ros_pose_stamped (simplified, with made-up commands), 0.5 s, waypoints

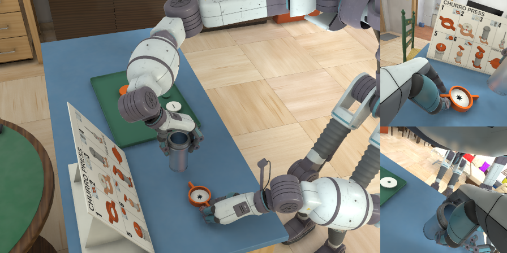R 669 -201 136, -2 1 -100, -96 28 2, 51, tips 21 22 153, 34 94 154, 8 94 154. L 672 -34 21, 4 -71 -70, -100 -5 0, 6, tips 21 -39 154, 24 -77 155, 8 -54 93. Base. Camera 1215 551 1065, -46 -58 -67, -80 60 3
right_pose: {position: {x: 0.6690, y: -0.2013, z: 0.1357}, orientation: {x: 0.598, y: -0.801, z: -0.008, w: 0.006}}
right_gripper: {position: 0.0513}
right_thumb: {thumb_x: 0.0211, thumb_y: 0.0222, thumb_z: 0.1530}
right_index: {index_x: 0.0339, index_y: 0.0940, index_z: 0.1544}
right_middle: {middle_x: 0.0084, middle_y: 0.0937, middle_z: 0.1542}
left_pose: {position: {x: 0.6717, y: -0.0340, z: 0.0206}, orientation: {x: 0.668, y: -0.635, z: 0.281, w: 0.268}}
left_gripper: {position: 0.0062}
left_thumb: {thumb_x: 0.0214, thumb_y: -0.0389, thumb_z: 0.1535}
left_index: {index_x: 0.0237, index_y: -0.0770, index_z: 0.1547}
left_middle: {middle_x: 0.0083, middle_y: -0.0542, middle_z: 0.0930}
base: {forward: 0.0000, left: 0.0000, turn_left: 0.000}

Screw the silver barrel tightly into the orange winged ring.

right_pose: {position: {x: 0.6695, y: -0.0980, z: 0.1254}, orientation: {x: 0.727, y: -0.687, z: -0.010, w: 0.008}}
right_gripper: {position: 0.0366}
right_thumb: {thumb_x: 0.0227, thumb_y: 0.0466, thumb_z: 0.1481}
right_index: {index_x: 0.0323, index_y: 0.0798, index_z: 0.1517}
right_middle: {middle_x: 0.0081, middle_y: 0.0808, middle_z: 0.1509}
left_pose: {position: {x: 0.6718, y: -0.0338, z: 0.0207}, orientation: {x: 0.668, y: -0.634, z: 0.281, w: 0.268}}
left_gripper: {position: 0.0061}
left_thumb: {thumb_x: 0.0216, thumb_y: -0.0390, thumb_z: 0.1536}
left_index: {index_x: 0.0232, index_y: -0.0778, index_z: 0.1550}
left_middle: {middle_x: 0.0083, middle_y: -0.0541, middle_z: 0.0931}
